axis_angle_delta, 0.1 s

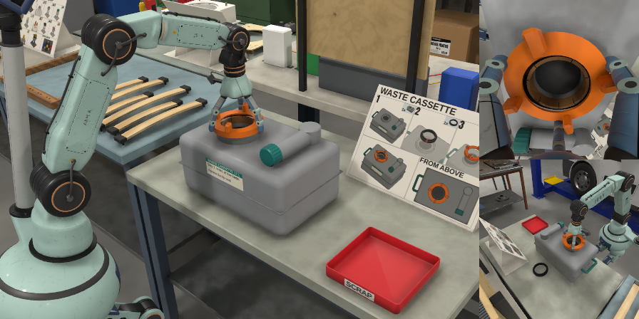R 496 38 992, 0 1 -100, 99 -14 0, 142, tips 0 -84 145, 68 37 147, -68 38 147. Base. Camera -166 -1152 1670, 41 75 -51, 85 -52 -7

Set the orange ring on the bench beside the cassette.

position: -0.8 0.9 1.3; rotation: 0.01 -0.05 1.00 0.2; gripper: 12.9; thumb: 0.0 1.0 0.3; index: -2.1 -1.1 0.4; middle: 2.0 -1.0 0.5
base: 0.0 0.0 0.0
